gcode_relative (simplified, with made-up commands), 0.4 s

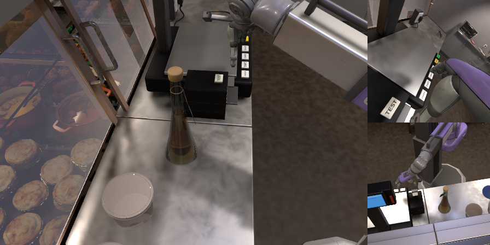R 100 -690 190, 0 0 -100, -74 -68 0, 93, tips 15 -13 121, 21 107 117, 4 108 121, -13 109 118, -28 105 96. Camera 659 -198 650, -41 -56 -72, -78 63 -4

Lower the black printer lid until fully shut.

M2
